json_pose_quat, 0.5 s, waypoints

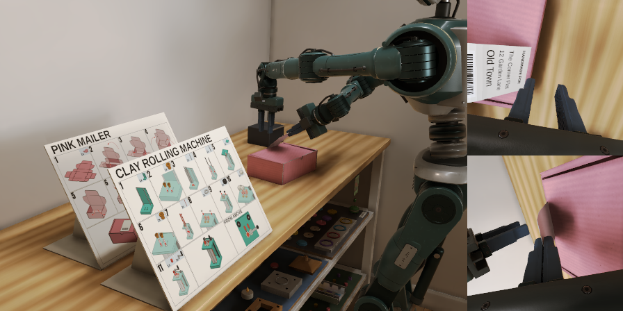R 469 -35 146, 81 -17 -56, -55 10 -83, 0. L 575 -55 139, 2 -1 -100, 98 -18 2, 28. Base. Camera -145 1510 570, 46 -84 -30, -88 -48 2
{"right": {"position": [0.469, -0.035, 0.146], "rotation": [0.293, -0.564, 0.680, -0.366], "gripper": 0.000}, "left": {"position": [0.575, -0.055, 0.139], "rotation": [0.008, 0.769, 0.640, 0.004], "gripper": 0.028}, "base": [0.000, 0.000, 0.000]}

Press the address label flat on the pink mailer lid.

{"right": {"position": [0.448, -0.031, 0.106], "rotation": [0.293, -0.565, 0.679, -0.366]}, "left": {"position": [0.529, -0.044, 0.116]}}
